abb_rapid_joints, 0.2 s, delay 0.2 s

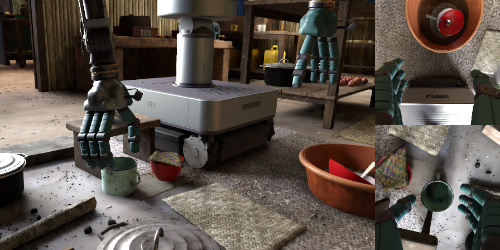R joints 83 97 3 70 -47 -7 37, 189 -573 128, 17 5 -98, 26 -97 -1, 135, tips 0 -83 232, 37 81 235, 0 81 235, -37 81 235. L joints 3 91 6 89 87 -26 0, 552 0 366, 0 0 -100, 0 -100 0, 202, tips 0 120 232, 37 -117 234, 0 -117 234, -37 -117 234. Torso joints 24. Camera 1002 -1167 478, -64 73 -25, 74 67 3
T_ROB_R: MoveAbsJ [83.2,96.5,3.3,70.0,-47.4,-6.7,37.4], vmax, fine, tool0;
T_ROB_R: g_MoveTo 135.5;
T_ROB_R: Set_thumb [0.0,-82.9,232.0];
T_ROB_R: Set_index [36.8,80.7,234.6];
T_ROB_R: Set_middle [0.0,80.9,234.8];
T_ROB_R: Set_ring [-36.8,81.3,234.9];
T_ROB_L: MoveAbsJ [2.6,91.0,6.3,89.3,87.4,-26.3,0.0], vmax, fine, tool0;
T_ROB_L: g_MoveTo 201.7;
T_ROB_L: Set_thumb [0.0,119.6,231.8];
T_ROB_L: Set_index [36.8,-116.9,234.5];
T_ROB_L: Set_middle [0.0,-116.9,234.5];
T_ROB_L: Set_ring [-36.8,-116.9,234.5];
Set_torso [23.6];

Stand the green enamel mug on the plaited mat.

T_ROB_R: MoveAbsJ [87.9,103.9,10.6,59.1,-52.7,-0.5,34.4], vmax, fine, tool0;
T_ROB_R: g_MoveTo 128.8;
T_ROB_R: Set_thumb [0.0,-78.6,232.0];
T_ROB_R: Set_index [36.9,75.6,234.6];
T_ROB_R: Set_middle [0.0,77.5,234.8];
T_ROB_R: Set_ring [-36.9,77.9,234.9];
T_ROB_L: MoveAbsJ [2.6,91.0,6.3,89.3,87.4,-26.3,-0.1], vmax, fine, tool0;
